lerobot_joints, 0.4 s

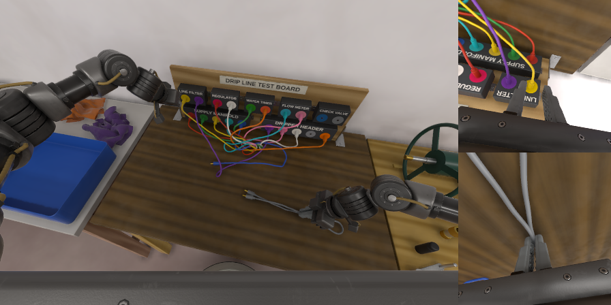R joints 35 60 -74 118 -43 -26 56, 358 -267 22, 17 38 -91, -91 41 0, 6. L joints 75 31 -77 80 -59 -32 112, 720 211 219, 58 -12 -80, 21 98 0, 28. Torso joints 857. Base. Head 0 54. Camera 123 0 723, 58 0 -81, 0 -100 0
{"right_j1.pos": 34.6, "right_j2.pos": 60.4, "right_j3.pos": -74.2, "right_j4.pos": 117.5, "right_j5.pos": -43.0, "right_j6.pos": -26.1, "right_j7.pos": 56.1, "right_grip.pos": 5, "left_j1.pos": 75.3, "left_j2.pos": 30.9, "left_j3.pos": -76.7, "left_j4.pos": 79.9, "left_j5.pos": -59.0, "left_j6.pos": -31.8, "left_j7.pos": 112.1, "left_grip.pos": 25, "t1.pos": 857.2, "forward.pos": 0.0, "left.pos": 0.0, "turn_left.pos": 0.0, "pan.pos": -0.1, "tilt.pos": 54.3}

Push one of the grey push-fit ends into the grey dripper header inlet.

{"right_j1.pos": 34.4, "right_j2.pos": 60.2, "right_j3.pos": -74.3, "right_j4.pos": 117.1, "right_j5.pos": -42.6, "right_j6.pos": -26.1, "right_j7.pos": 55.7, "right_grip.pos": 26, "left_j1.pos": 75.3, "left_j2.pos": 30.9, "left_j3.pos": -76.7, "left_j4.pos": 79.9, "left_j5.pos": -58.9, "left_j6.pos": -31.8, "left_j7.pos": 112.1, "left_grip.pos": 25, "t1.pos": 857.2, "forward.pos": 0.0, "left.pos": 0.0, "turn_left.pos": 0.0, "pan.pos": -0.1, "tilt.pos": 54.3}
